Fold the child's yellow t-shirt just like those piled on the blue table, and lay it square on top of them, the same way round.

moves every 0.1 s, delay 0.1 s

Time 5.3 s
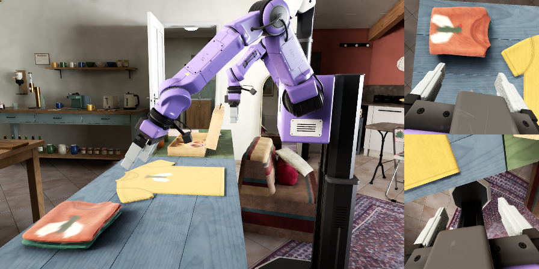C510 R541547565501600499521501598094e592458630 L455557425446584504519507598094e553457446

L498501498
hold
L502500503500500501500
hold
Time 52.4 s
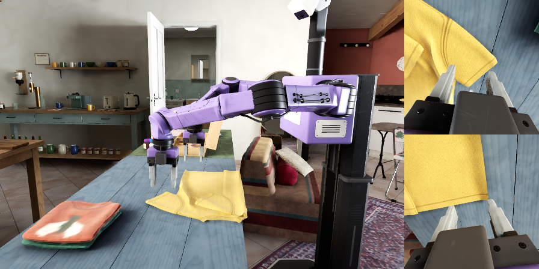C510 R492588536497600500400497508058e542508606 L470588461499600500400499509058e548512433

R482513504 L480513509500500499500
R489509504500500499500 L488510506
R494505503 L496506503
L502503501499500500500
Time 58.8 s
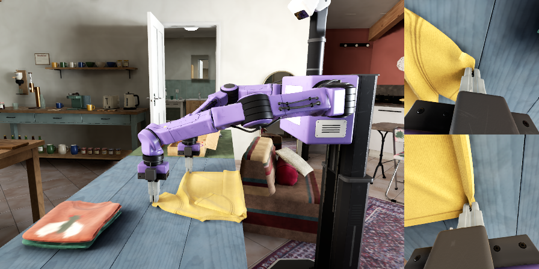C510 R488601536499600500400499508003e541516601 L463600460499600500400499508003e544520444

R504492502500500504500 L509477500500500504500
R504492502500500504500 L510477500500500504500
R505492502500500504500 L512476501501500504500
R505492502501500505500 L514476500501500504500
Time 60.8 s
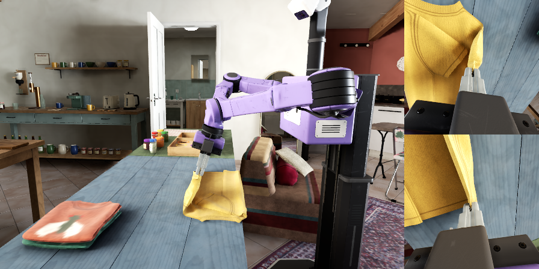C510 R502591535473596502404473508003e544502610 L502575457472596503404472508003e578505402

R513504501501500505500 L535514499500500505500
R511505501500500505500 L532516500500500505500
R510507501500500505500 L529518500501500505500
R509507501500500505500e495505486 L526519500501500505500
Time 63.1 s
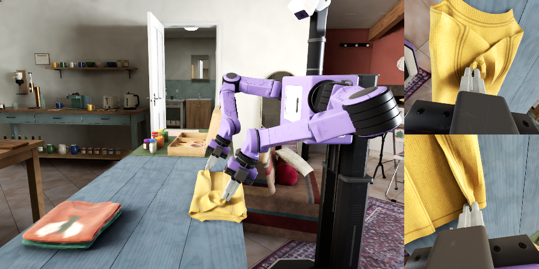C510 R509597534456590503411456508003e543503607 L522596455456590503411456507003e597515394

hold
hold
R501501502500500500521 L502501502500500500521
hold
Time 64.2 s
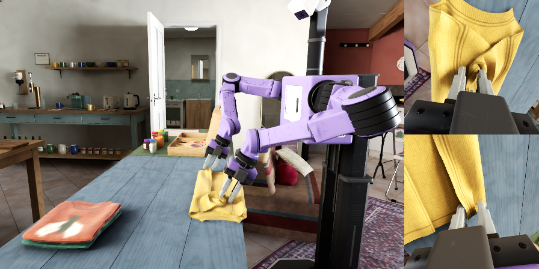C510 R509597534456590503410456508024e543503607 L522596456456590504411456507024e596515395

R514485501500500495500 L510488501499501489500
R515482501500500492500 L511485500498502486500
R514480501499500489500e501492498 L511481499497504485500
R513478501499500486500e501493498 L510479497497506484500
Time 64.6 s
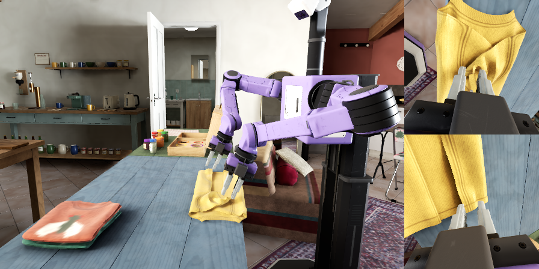C510 R513593534461592504408461507024e544500608 L525592455466594503406466509024e596514395

R511478501499500485500e500496497 L508476495496509484500
R509477500499500484500 L505474494496512484500e496495500
R506476500499500484500 L504474493497515485500
R505475498498500484500 L502475493497516487500
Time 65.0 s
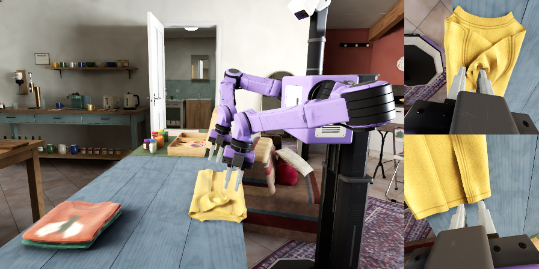C510 R516586534476597503403476508024e546497611 L527585453482598501403482519024e594512395

R503476498498500484500 L501477492498516488500
R503478497498500485500 L500478492498514490500
R502480498499500487500 L499481493498512491500
R502484498499500490500 L498484494498511493500
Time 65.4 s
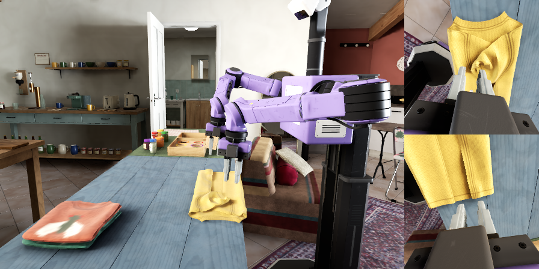C510 R516578533492600501401492508024e547495612 L527578450494600501406494534024e593510396

R501489499500500493500 L499489497
L500494498499504497500
R501498501
L501499501
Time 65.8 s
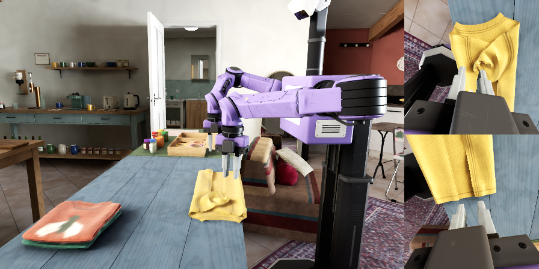C510 R516575532500600501400500508024e547495611 L526575449499600500409499542024e591508396

hold
hold
L499505505500499500513
L497511509500498500500
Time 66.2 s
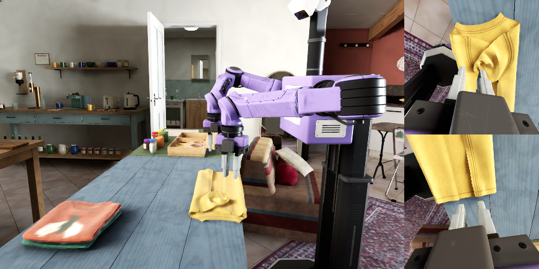C510 R516574532500600501400500508024e547494611 L526574448500600500409500542024e591508396

L496518513500496500500
L495524515499495500500
L495529514499494500500
L495533513500494500500
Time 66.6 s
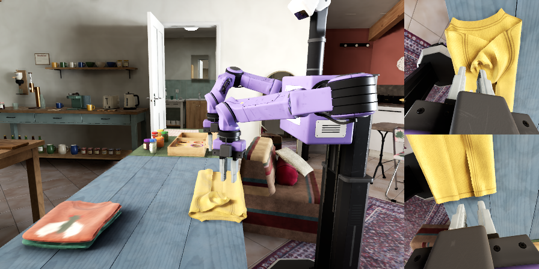C510 R516574532500600501400500508024e547494611 L524580452500600500408500538029e587507398

L496536510
L498537507e489512504
L499535504500499501500e492513503
L500531503e494513502
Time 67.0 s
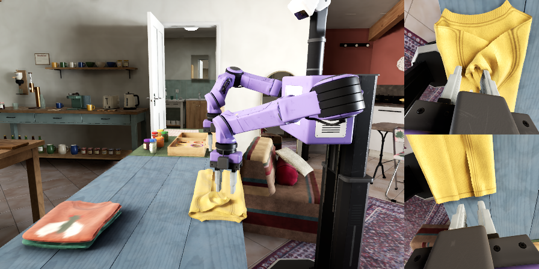C510 R516574532500600501400500508024e547494611 L523591454501600500406501534037e581508400

L500521502
L501512502
hold
hold
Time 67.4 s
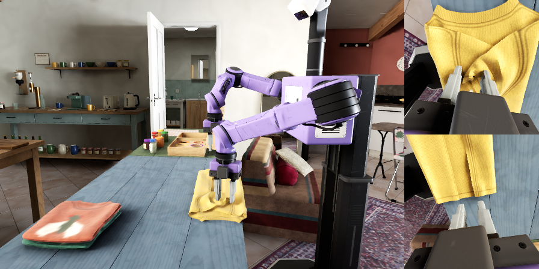C510 R516574532500600501400500508024e547495611 L522597454500600500406500534037e579511401

hold
hold
L501500502500500500495
hold
L501500502500500500495
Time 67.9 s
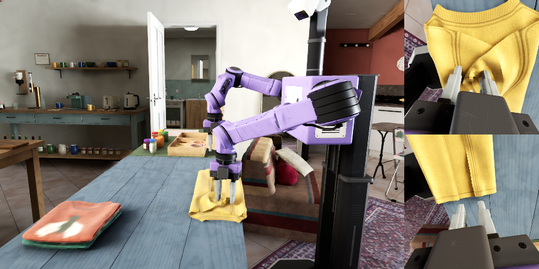C510 R516574532500600501400500508024e547495611 L522597454500600500406500534032e579511401

hold
L502500501500500500495
hold
L502500501500500500495
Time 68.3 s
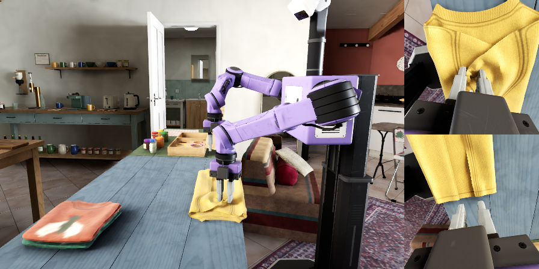C510 R516574532500600501400500508024e547495611 L522597455500600500406500534022e579511401

hold
L501500502500500500495
hold
L501500502500500500497
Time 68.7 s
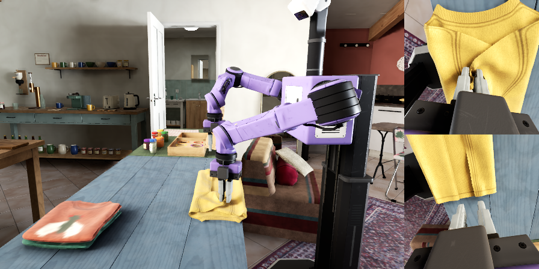C510 R516574532500600501400500508024e547495611 L522597454500600500406500534012e579511401

hold
L501500501499500500497
hold
hold
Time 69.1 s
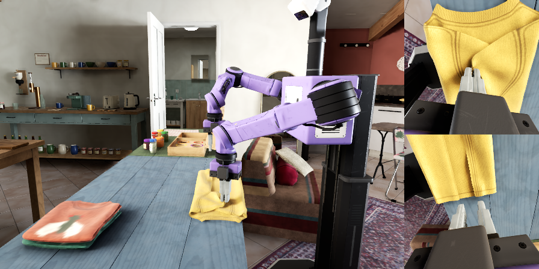C510 R516574532500600501400500508024e547495611 L522597455500600500406500534003e579511401

L502501502500500500500
L502501502500500500497
hold
hold
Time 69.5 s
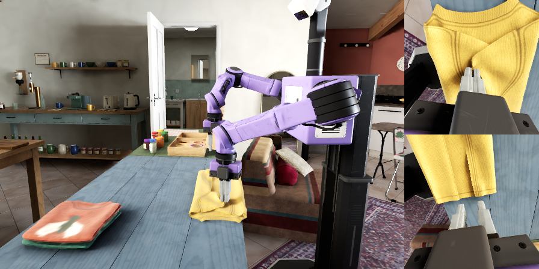C510 R516574532500600501400500508024e547495611 L522597455500600500406500534002e579511401

L505499500500500504505
L508498499501500508500
L511499497501500511500
L512500497501500512500
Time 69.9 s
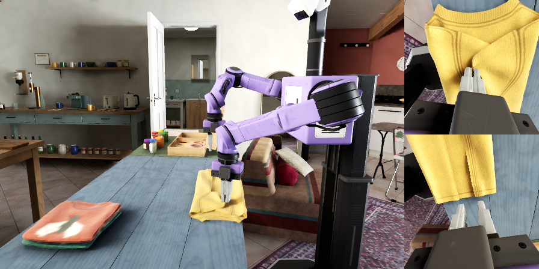C510 R516575532500600501400500508024e547495611 L523597454495600500406496534003e581511400

L512502497501500513500
L511502499501500512500
L509502500501500509500
hold
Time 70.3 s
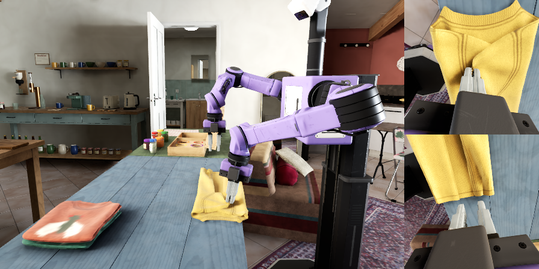C510 R516574532500600501400500508024e547495611 L526597453482598501407483534003e590514396

hold
hold
hold
hold
L499498503
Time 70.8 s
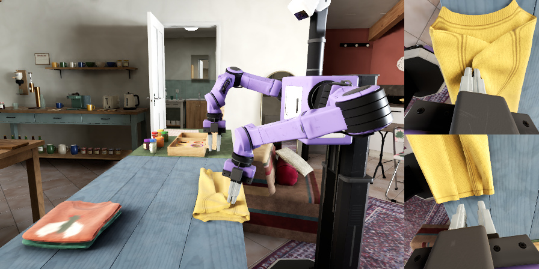C510 R516575532500600501400500508024e547495611 L527598453479598502408480534003e593515395

L496496503
L492495505
L491496505
L493498505
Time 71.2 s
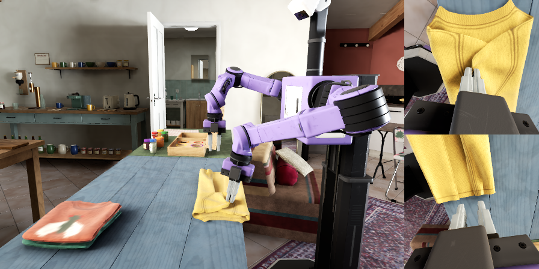C510 R516574532500600501400500508024e547495611 L526596453479598502408480534003e592514396

hold
hold
hold
hold
L502500502500500500514
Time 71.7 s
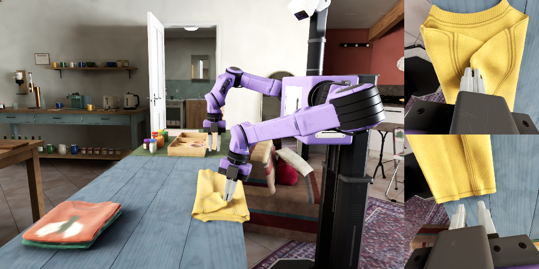C510 R516574532500600501400500508024e547495611 L524596454479598502408480534003e590514396

hold
hold
hold
L501501501
hold
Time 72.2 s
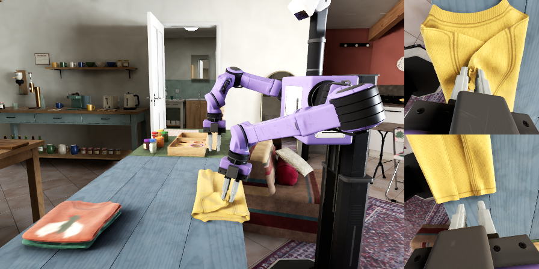C510 R516574532500600501400500508024e547495611 L524596454479598502408480534017e590514396

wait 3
L506500501499500498500
L510500499499500496500
L515500498499501494500
L518500496499502492500
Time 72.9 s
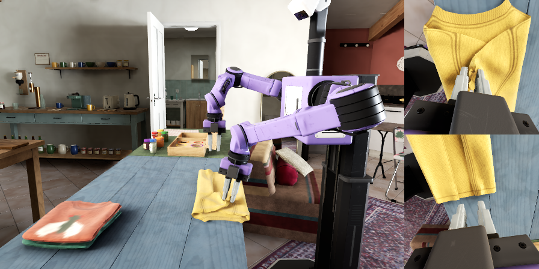C510 R516575532500600501400500508024e547495611 L525596453481598501408482534017e590514396

L519498495498504490500
L518494494498507488500
L514486494498512488500
L509476493498516489500
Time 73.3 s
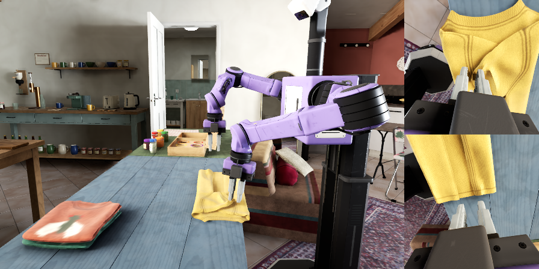C510 R516574532500600501400500508024e547495611 L530595451491600500408492538017e591513396

L503466488499519492500
L498459481499521496500
L493456473499522498500
L491457467499523499500
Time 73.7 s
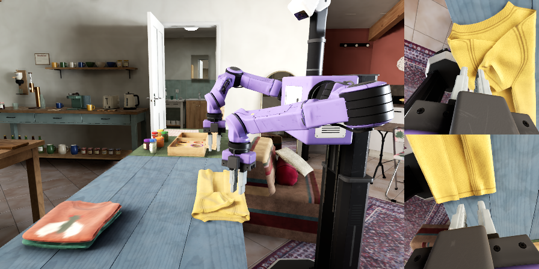C510 R516575532500600501400500508024e547495611 L531585447499600500417499556017e594512395

L490465466500522499500
L490473468500520500500
L493484477500514500500
hold
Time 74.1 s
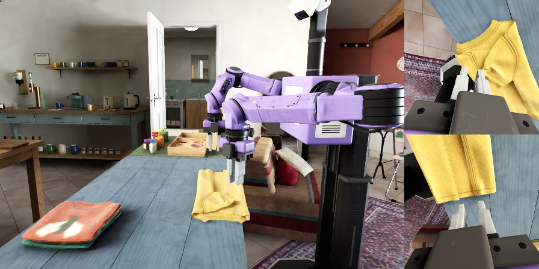C510 R516575532500600501400500508024e547495611 L528575437500600500432500573017e600512394

L500496496499504500500
hold
hold
hold
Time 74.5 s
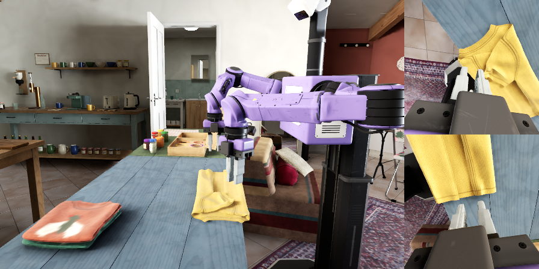C510 R516574532500600501400500508024e547495611 L527573434500600500435500576017e601513393

L501500501
hold
B500500503
B500500510
B500500521
B500500533
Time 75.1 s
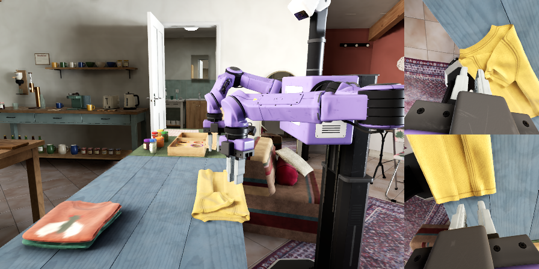C510 R516575531500600501400500507024e546495610 L528573433500600499435500576017e602512393

L503500499 B500500544
R502500498 B500500554
L503501497 B500500562
R502500496 B500500570
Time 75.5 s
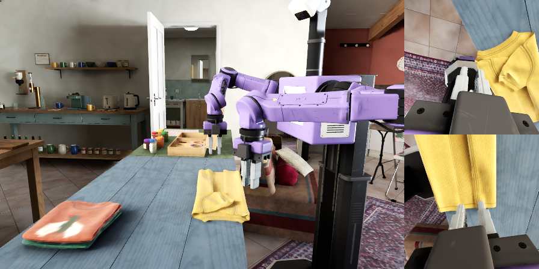C510 R516575519500600500400500496024e537494599 L539573423500600499426501568017e619513391

L503502496 B500500576
L504502496 B500500581
R502500498 B500500584
B500500586
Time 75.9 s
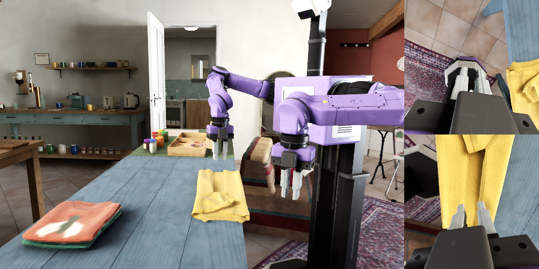C510 R521575494500600501403500475024e524494575 L563573406500600500414500551017e649514392

B500500586
B500500583
B500500579
B500500573
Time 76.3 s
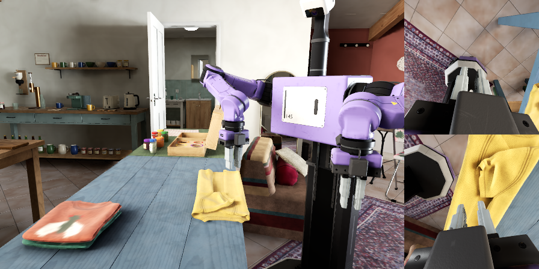C510 R532575469500600501412500453024e516494548 L594573393500600499404500529017e681514400

B500500567
B500500559
L500500502 B501500549
R500501502 B501500539
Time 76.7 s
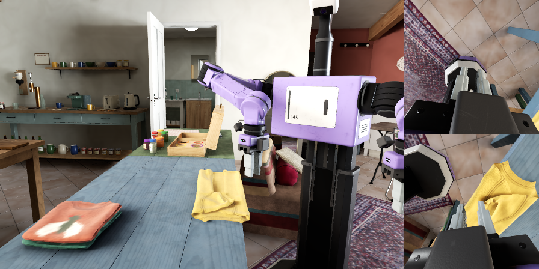C510 R545575451499600501423500437024e514494526 L621573389500600500401500510017e704514412

B500500528
R499501502 L499500501 B500500517
R499500503
hold
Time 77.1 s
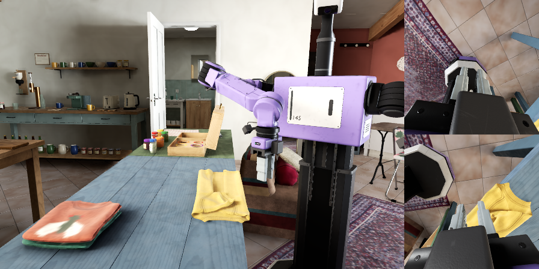C510 R552575444499600501428500430024e514494516 L633573388500600500400500501017e714514419

hold
hold
hold
R498500502500504500514 L495500504500500502538
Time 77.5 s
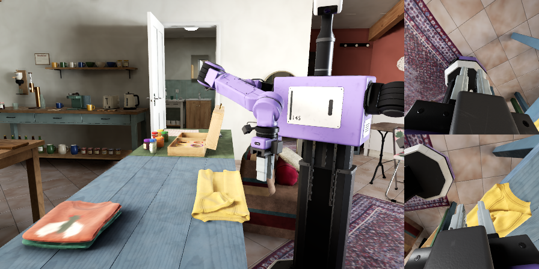C510 R551575444500600501429500430024e514494516 L632573388500600499400500501017e714514418

R493501502500508500500 L488500507500499504500
R489501502500512500500 L482500510499499507500
R488501501500515500500 L479501511499498508500
R487500501500516500500 L477501512499498509500
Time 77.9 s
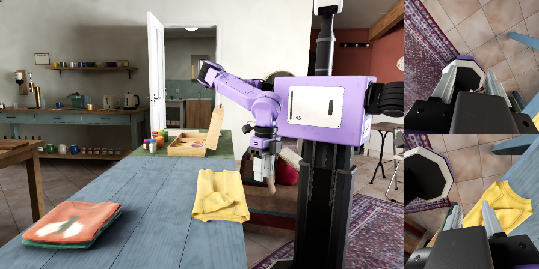C510 R550575444500600501424500435038e514493517 L630573389497600499400497501055e713513418

R487500501500517500500 L476501513500498509500
R485500501500518500500e498503501 L475501513500498510500
R484501501500519500500e498504501 L474501514500498510500
R484501501499520500500 L473501514499498511500
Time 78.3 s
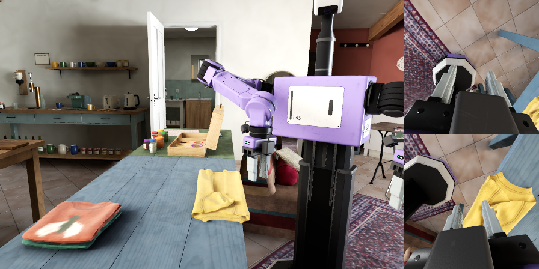C510 R546575444500600501414500449038e513492518 L622573393488599499401488499055e712513417

R484501501499520500500 L472501515499498511500
R484501501500521500500 L471501516499498512500
R483501500500522501500 L471502516499497512500
R483501500500523500500 L470502517499497512500
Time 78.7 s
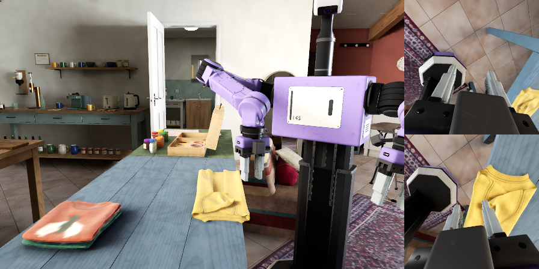C510 R541575444500600500405500468038e513491520 L613574397477597497403477497055e710512416

R482501500500523500500e500503498 L469503517499497512500
R482501500500524500500e499504498 L468502517499498513500
R481501500500524500500e499504499 L468503517499498513500
R481501500500525501500e500503497 L468503517499498514500
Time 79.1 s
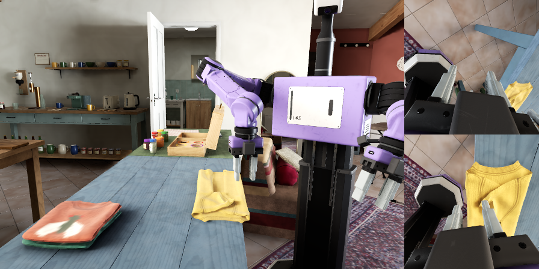C510 R535575443500600500400500492038e513490521 L604574401466594495406465494055e707511414

R481501499500525501500 L468504517499497514500
R482501499500526500500 L468504518499497514500
R481502499499526500500 L468504518499497514500
R482502499499526500500 L468504519499497514500
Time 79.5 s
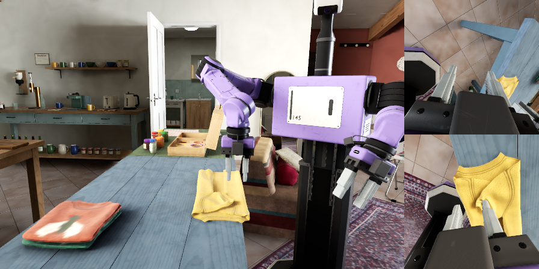C510 R529575443500600501402500518038e513489521 L593575406453588493412452492055e704510411

R481502499500526500500 L468504519499497515500e475504488
R481502498500526500500 L468504519499497515500
R481502498500526500500 L469504519500497515500
R482502498500526500500 L469504518500498514500
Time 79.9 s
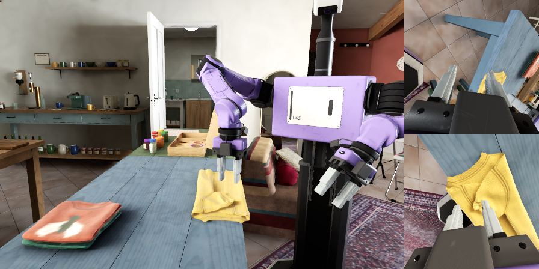C510 R523576442500600500411500545038e513488521 L583576411441580490421440490055e698511408

R482502499500527501500 L470505518499499514500
R483502498500526501500e501507491 L470506519499501514500
R483502498499526501500e501507491 L471508519499502514500
R483502498499525500500 L472509519499503514500e477525493
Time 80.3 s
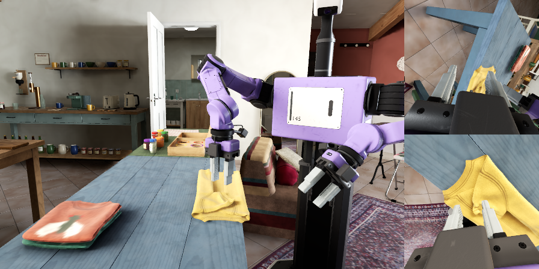C510 R517576441500600500427500568038e514487521 L574577416430571489430429489055e692513405

R483503498499525500500 L473511519499503514500e479532495
R484504498500524500500 L474513519499504514500e483539498
R485505498500523500500 L475514518499504513500e484543501
R486507498500521500500 L476516518499504513500e485543503
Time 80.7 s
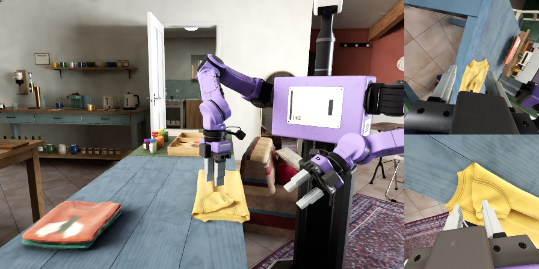C510 R512577440500600500447500585038e514488520 L565580422421560491440420492055e686521404

R486509498500520500500 L477516517499503512500e487548507
R487511498500519500500 L478517517499503512500e493559516
R487512498500518500500 L480516516499503511500e499570526
R488514498500517501500 L482517514499503511500e502575536
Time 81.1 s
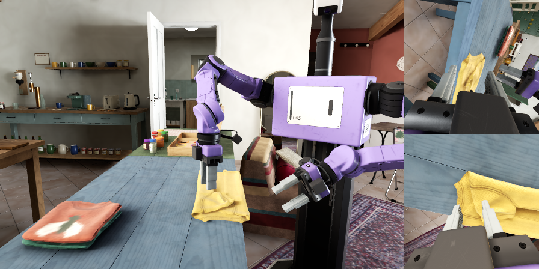C510 R507579439500600500467500594038e515489518 L557584427413550494451413495055e683535406

R489515498500517501500 L484518512499502511500e503573543
R490516497500516501500 L485518511499501510500e500565545
R489516497499516500500 L486519510499501510500e497556545
R490516498499515500500 L486518510499501509500e494546541
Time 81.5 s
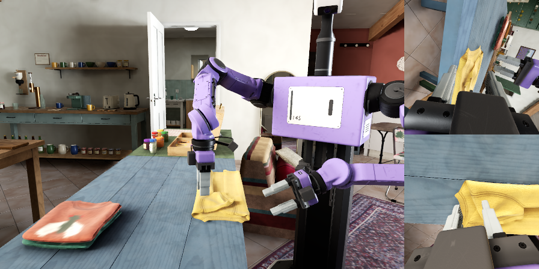C510 R504583438500600500484500599038e515491515 L551589432408540497460408498055e685557417

R491515498499514500500 L487518510499501509500e491538537
R492514498500513500500 L487516510499501509500e489530531
R492513499500513500500 L489515510499502508500e488524525
R494510499 L492511508e489515516
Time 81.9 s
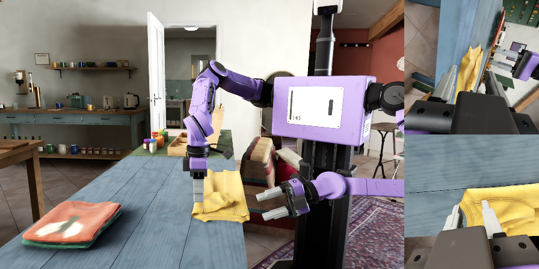C510 R500588436500600500500500600038e516495513 L546594434405531499469405499055e684570430

R497506500500506501500 Le491508508
L498503504500500502500
L500502502
hold
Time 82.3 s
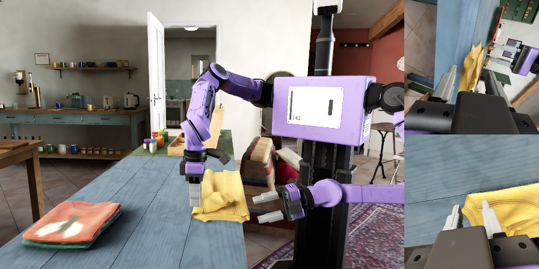C510 R499591436500600500508500600038e516496511 L544597436404526500474404500055e682574435

hold
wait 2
R502500502 L502500501
R503500502
L502500500
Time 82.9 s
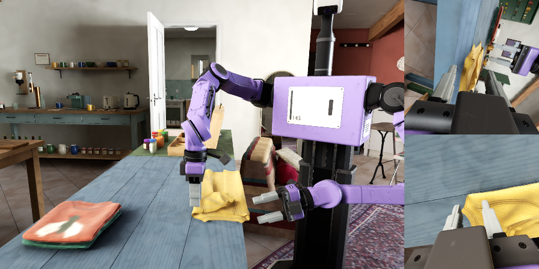C510 R499591436499600500508500600038e516496511 L544597436403526500474403500055e682575436

R502500501
hold
hold
hold
